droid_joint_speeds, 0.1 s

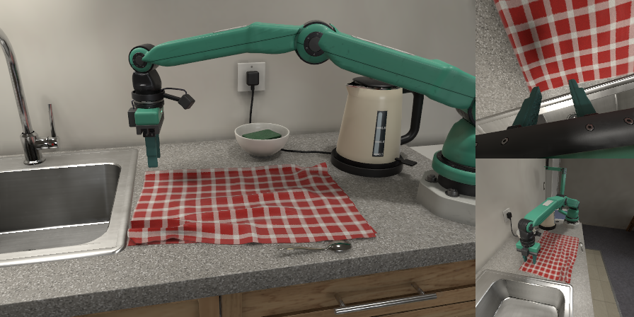R joints -26 67 34 79 -13, 600 288 71, 1 0 -100, -63 78 0, 44. Camera -6 842 400, 52 -76 -38, -83 -56 -1

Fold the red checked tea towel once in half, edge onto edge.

[0.06, 0.18, -0.05, -0.39, 0.45, 0.66]
